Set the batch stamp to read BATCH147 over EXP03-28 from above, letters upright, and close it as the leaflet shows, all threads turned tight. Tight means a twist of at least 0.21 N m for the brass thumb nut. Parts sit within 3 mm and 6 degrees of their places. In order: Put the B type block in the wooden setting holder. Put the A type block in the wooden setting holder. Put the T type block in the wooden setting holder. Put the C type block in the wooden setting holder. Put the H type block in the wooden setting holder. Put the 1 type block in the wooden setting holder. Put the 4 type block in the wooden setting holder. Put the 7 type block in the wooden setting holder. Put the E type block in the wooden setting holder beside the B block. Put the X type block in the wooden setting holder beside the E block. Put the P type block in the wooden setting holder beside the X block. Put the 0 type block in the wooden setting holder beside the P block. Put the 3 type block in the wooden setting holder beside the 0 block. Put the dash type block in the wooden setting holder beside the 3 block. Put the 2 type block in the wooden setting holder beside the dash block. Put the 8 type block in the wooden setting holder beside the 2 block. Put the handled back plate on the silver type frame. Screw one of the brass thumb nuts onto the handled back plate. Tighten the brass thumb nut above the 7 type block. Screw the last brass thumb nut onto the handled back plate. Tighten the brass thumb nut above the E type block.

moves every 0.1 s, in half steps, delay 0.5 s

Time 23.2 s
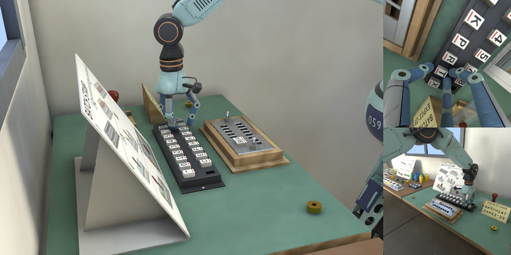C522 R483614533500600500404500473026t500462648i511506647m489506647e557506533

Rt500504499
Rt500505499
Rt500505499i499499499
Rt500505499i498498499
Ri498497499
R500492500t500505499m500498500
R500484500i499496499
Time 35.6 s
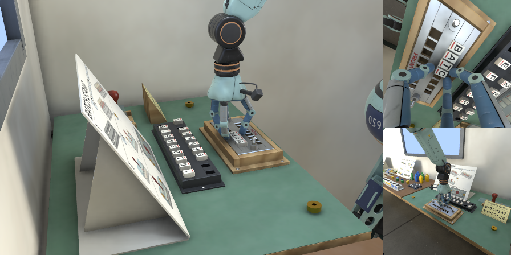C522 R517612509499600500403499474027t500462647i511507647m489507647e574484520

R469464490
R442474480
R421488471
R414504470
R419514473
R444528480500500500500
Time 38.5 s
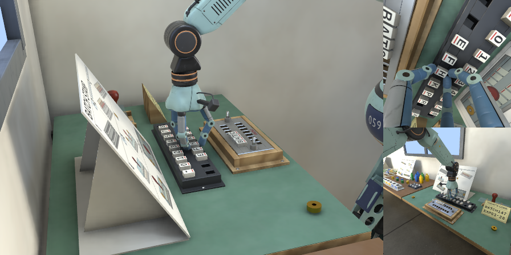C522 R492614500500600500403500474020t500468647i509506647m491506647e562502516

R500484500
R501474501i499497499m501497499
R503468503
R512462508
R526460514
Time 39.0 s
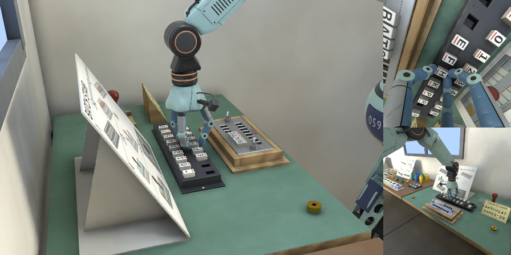C522 R492614500500600500403500474019t500469647i509506647m491506647e562502516

R549470528
R570484539
R577494541
R571500538
R554506530
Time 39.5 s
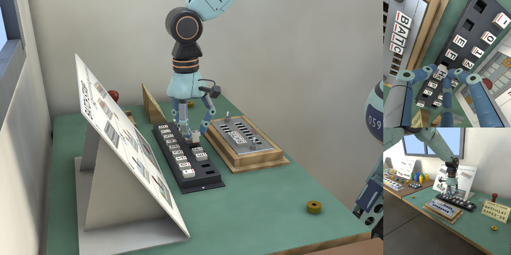C522 R495604502500600500403500474019t500469647i509505647m491505647e566494518

R537510521
R521510511
hold
hold
R500500500
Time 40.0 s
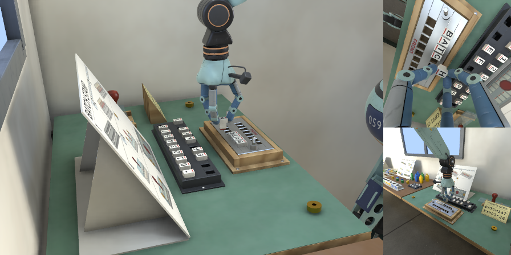C522 R512602511499600500403499474019t500469647i509505647m491505647e575482522

hold
R500512500
R500522500
R500524500
R500522500
R500518500
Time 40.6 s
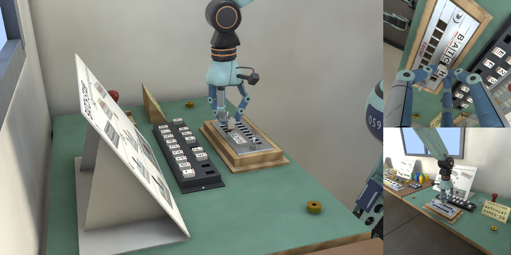C522 R516604513500600500403500474019t500469647i509505647m491505647e577480523

R500516500
R500514500
R500508500
R500504500
hold
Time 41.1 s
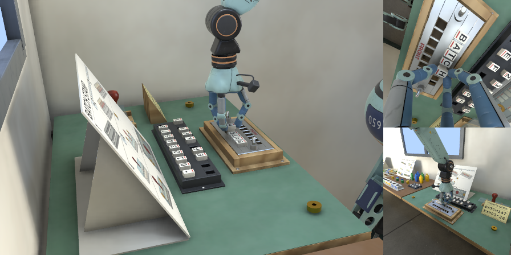C522 R516609513500600500403500474019t500469647i509505647m491505647e574482523

hold
hold
Rt500497500i501501500m499501500
Rt500498500
Rt500498500
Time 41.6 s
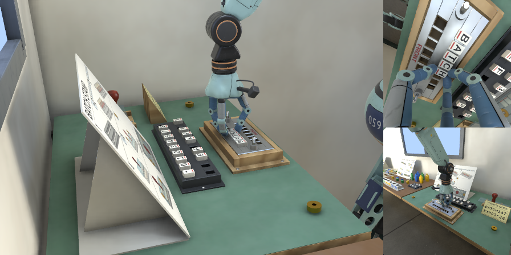C522 R516612513500600500403500474019t500469647i509505647m491505647e573484522

Rt500498500i502501500m498501500
Rt500497500i501500500m499500500
Rm499500500
Ri501500500m499500500
Rt500498500
Rt500498499
hold
Rt500498500
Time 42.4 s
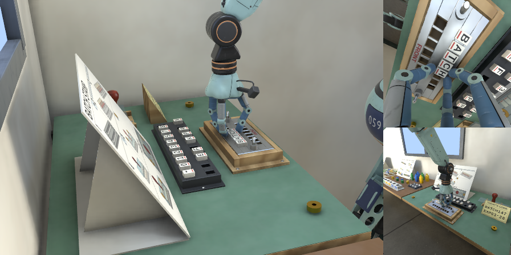C522 R516612513500600500403500474025t500464648i511506647m489506647e573484522

Rt500498500
R500498500t500499500
R500488500
R499474499
R491466490
R480466478
R460476458
R445488442
R437496435
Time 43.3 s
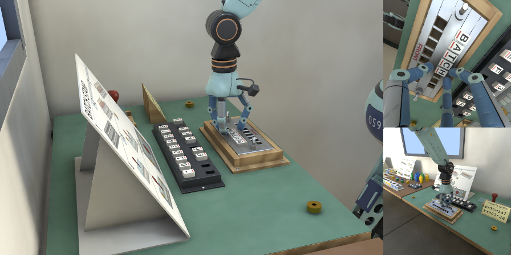C522 R516610513500600500403500474028t500461647i511506647m489507647e574483522

R433498431
R435500430
R436502431
R440508436
R448518445
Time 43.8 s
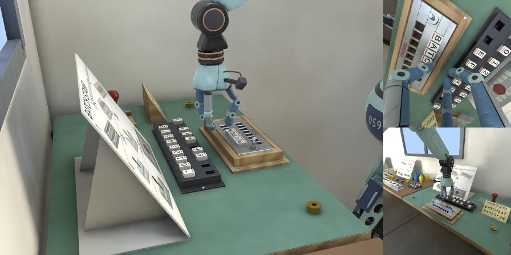C522 R504603501500600500403500474028t500461647i511506647m489507647e571488517

R465528461
R481534482
R492534494
R497530497
R499520499
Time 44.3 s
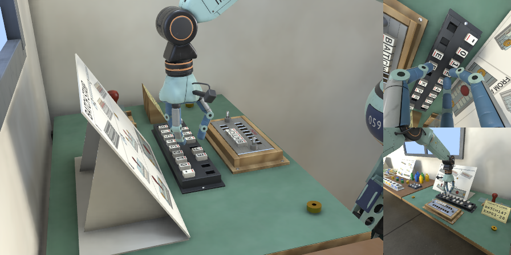C522 R488605485500600501403501474028t500461647i511506647m489507647e564502510

R500512500
hold
hold
hold
Rt500502501i499499500m501499500
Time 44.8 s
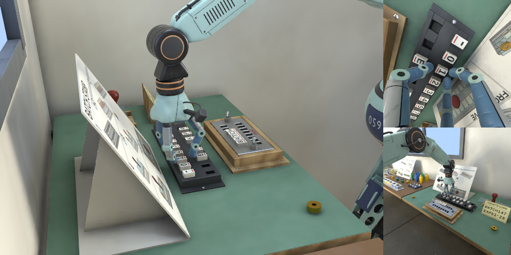C522 R485613481500600500403500474028t500461647i511506647m489507647e559514507

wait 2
Rt500503500i498499500m502499500
Rt500504500
hold
Rt500504500
Rt500504500
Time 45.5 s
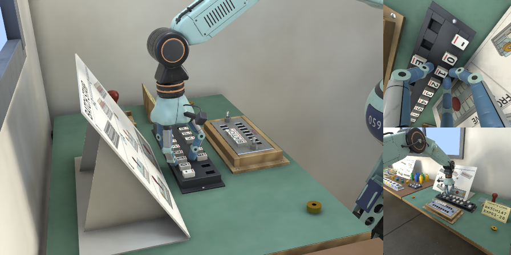C522 R485614481500600500403500474025t500462648i511506647m489506647e559514507

Rt500504499
Rt500505499i499499499m501499499
Rt500505499
Rt500505499m501498499
R500498500i498498499m501497499
R500492500t500505499i498497499m502496499
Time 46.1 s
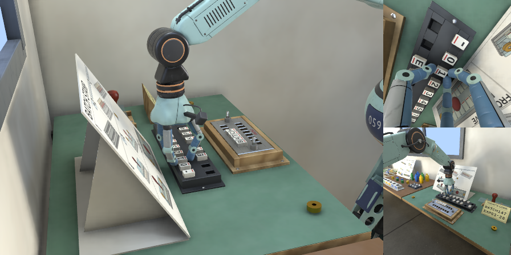C522 R485614481500600500403500474020t500467648i509505647m491506647e559514507

R500484500i498496499
R500476500
R501468501
R509460510
R520458525
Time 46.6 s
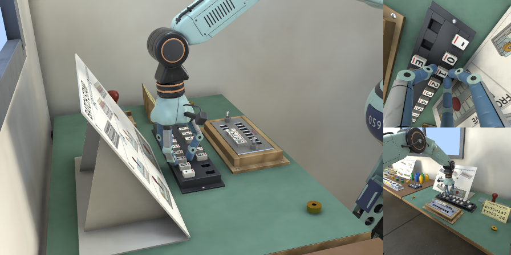C522 R485614481500600500403500474019t500469648i509506647m491506647e559514507

R536470546
R549484564
R555492571
R558498571
R560500573
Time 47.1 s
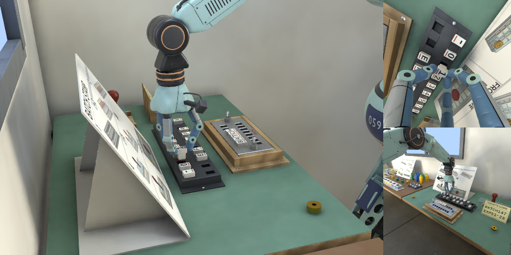C522 R485606481500600500403500474019t500469648i509505647m491505647e561509508

R558500574
R554500570
R550502562
R538508549
R526510536
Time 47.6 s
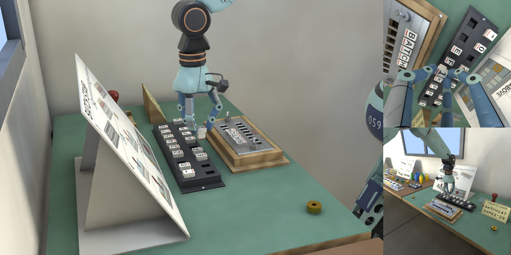C522 R498602498499600500403499474019t500469648i509505647m491505647e569491516

R513508518
hold
hold
hold
R500512500
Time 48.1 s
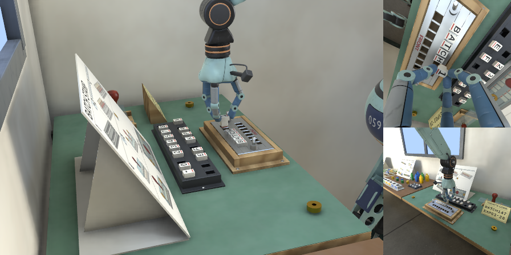C522 R513603516499600500403499474019t500469648i509505647m491505647e576480524

R500522500500498500500
R500524500
R500522500
R500520500
R500518500
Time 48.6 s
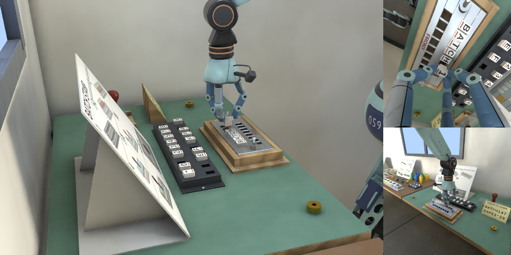C522 R514604518500600500403500474019t500469648i509505647m491505647e576480525

R500514500
R500508500
hold
hold
hold
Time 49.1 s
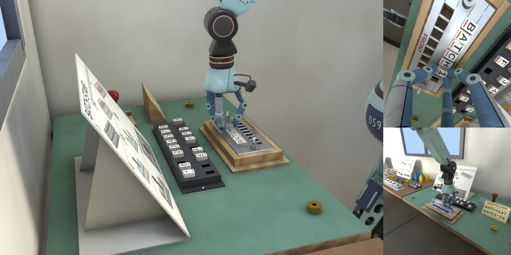C522 R514610518500600500404500473019t500469648i509505647m491505647e573483525

Rt500498499i501501500m499501500
hold
hold
Rt500497500i502500500m498500500
Rt500496500i501500500m499500500
hold
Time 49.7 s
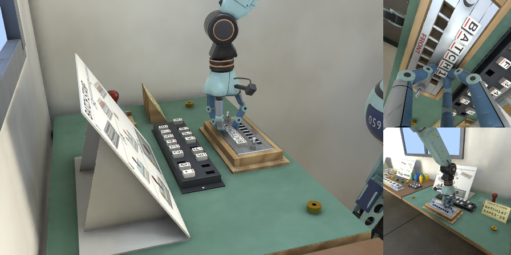C522 R515612518500600500404500473018t500469648i509505647m491505647e573484525

Rt500497500
Rt500497500i501501500m499501500
hold
hold
Ri501500500m499500500
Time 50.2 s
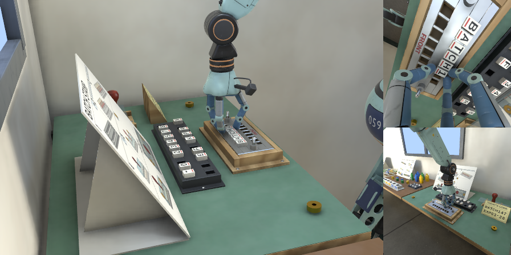C522 R514612518500600500404500473024t500465647i510506647m489506647e573484525

hold
R500498500
R500488500
R497476497
R485468495
R467464490
R440476478
R418490471
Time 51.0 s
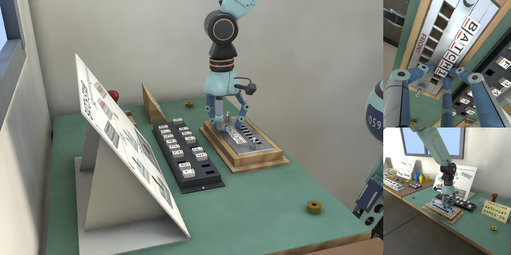C522 R514610518500600500404500473028t500461647i512507647m488507647e573483525

R407498468
R403500466
R410506468
R418516471
R443528481
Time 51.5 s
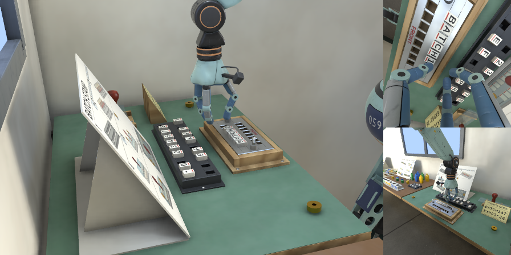C522 R502603514500600500404500473028t500461647i512507647m488507647e570487523

R469538490
R488536495
R496530498
R500520500
R500512500
